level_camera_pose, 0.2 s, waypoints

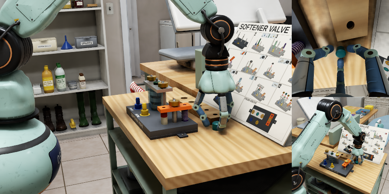R 176 320 867, 0 100 0, 92 0 -38, 37, tips 0 -27 147, 23 13 147, -23 14 146. Base. Camera 340, -1 26 96, 100 5 0
R544580467500600500592500462037t500500500i500500500m500500500 B500500500

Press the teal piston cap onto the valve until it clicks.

R544580467500600500592500462023t500509500i492495500m507495500
